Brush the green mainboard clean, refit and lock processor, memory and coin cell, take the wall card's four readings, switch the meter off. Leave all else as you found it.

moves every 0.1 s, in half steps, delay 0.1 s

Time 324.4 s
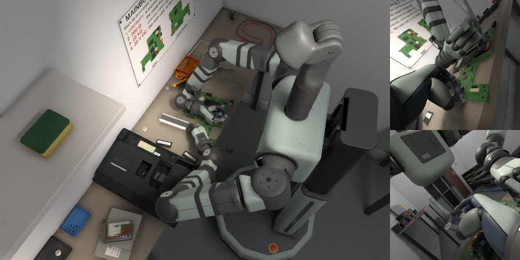C561 R526786429599500515515501401000t515529591i516546591m506537555r491536549e519733466 L497801413486591540531542415006t515474588i515447591m505464563r492466556e477738319

hold
R502500499
R502502499
Lt500503501
R502502499
hold
Rt500505498
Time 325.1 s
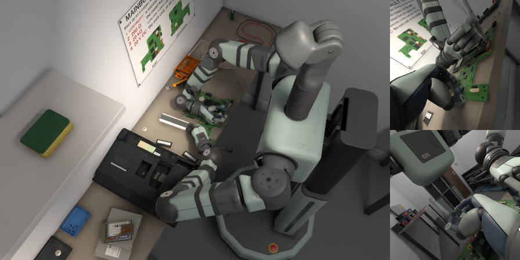C561 R526787429599500514514500401000t515529591i516546591m506537555r491536549e519733466 L497801413486591540531542415006t515474588i515447591m505464563r492466556e477738319

R501500498
hold
R502502499
hold
R502500499
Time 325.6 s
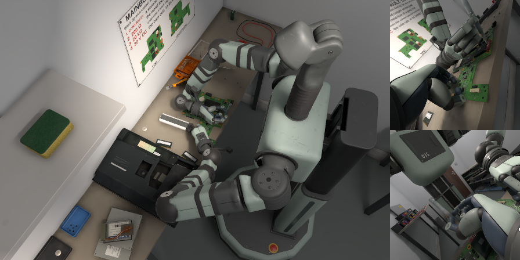C561 R526787429599500515515500401000t515529591i516546592m506537555r491536549e519734466 L497801413486591540531542415007t515474588i515447591m505464563r492466556e477738319

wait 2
Rt500507497i502492496m500500501
Rt500512494i502489493
Rt501514492i502487491m500500499r500500499
Rt501515492
R501500498500508500500i502487491m500500498r500500498 Lt500503501
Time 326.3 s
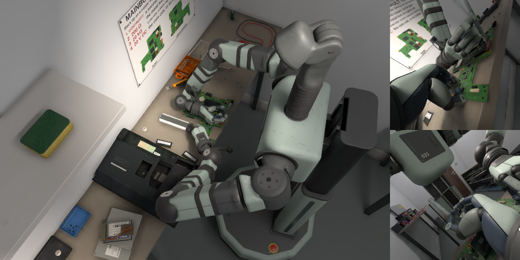C561 R526787429599500515515501401000t515529591i517546592m506537555r491536549e519734465 L497801413486591540531542415007t515474588i515447591m505464563r492466556e477738319

R499500498500516500500
R499500498500526500500r500501499
R501500498500532500500
R501500496500538500500
R499500496500542500500
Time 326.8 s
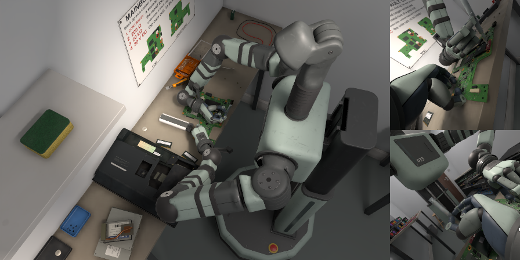C561 R525787428600500498498500400000t515529591i516546592m506537553r491536547e523734471 L497801413486591540531542415007t515475588i515447591m505464563r492466556e477738319

R499500496500542500500 Lt500503501
R499500496500538500500
R501500496500530500500
R499500498500522500500 Lt500504501
R499500498500512500500
